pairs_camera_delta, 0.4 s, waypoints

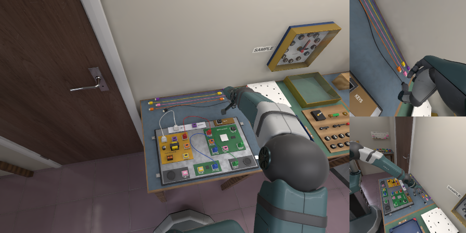R 283 -74 847, 34 41 85, -27 -82 51, 11, tips 18 29 106, 18 65 108, 6 44 74. Base. Head 77 58. Camera 742, 0 -52 -85

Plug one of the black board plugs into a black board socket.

position x=+50 y=-51 z=+41 rotation rx=+0.4 ry=+1.5 rz=+1.9 grip=+1 thumb thumb_x=+0 thumb_y=+0 thumb_z=+0 index index_x=+0 index_y=-1 index_z=+0 middle middle_x=+0 middle_y=+0 middle_z=+0 | base forward=+0 left=+0 turn_left=+0.0 | head pan=-0.1 tilt=+0.0
